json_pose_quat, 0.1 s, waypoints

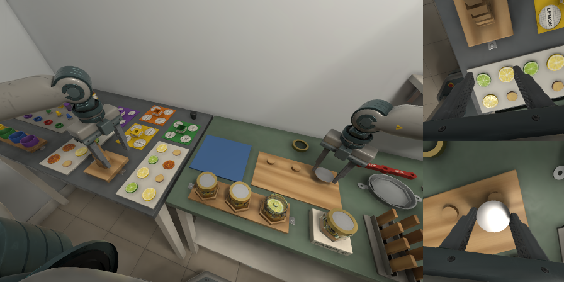R 611 -241 56, 0 0 -100, -45 -89 0, 61. L 380 467 130, 0 0 -100, 99 -11 0, 74. Base. Head 20 45. Camera 131 29 585, 66 24 -71, 34 -94 0
{"right": {"position": [0.611, -0.241, 0.056], "rotation": [0.001, 0.973, -0.230, 0.001], "gripper": 0.061}, "left": {"position": [0.380, 0.467, 0.130], "rotation": [0.000, -0.745, -0.667, -0.002], "gripper": 0.074}, "base": [0.000, 0.000, 0.000], "head": [0.348, 0.785]}

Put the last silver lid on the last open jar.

{"right": {"position": [0.589, -0.220, 0.068], "rotation": [-0.001, 0.986, -0.164, -0.002], "gripper": 0.059}, "left": {"position": [0.380, 0.467, 0.131], "rotation": [0.000, -0.750, -0.661, -0.002]}, "head": [0.336, 0.780]}
